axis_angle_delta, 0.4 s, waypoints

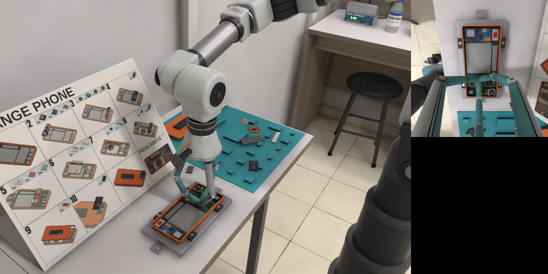R 379 163 24, -1 1 -100, 84 -54 -1, 0, tips 0 -6 193, 3 1 193, -4 1 193. Base. Camera 51 679 626, 43 -70 -56, -84 -54 3

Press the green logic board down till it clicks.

position: 1.4 -1.8 2.1; rotation: 0.10 0.14 -0.98 7.4; thumb: 0.0 -0.2 0.3; index: 0.2 0.2 0.2; middle: -0.1 0.2 0.2
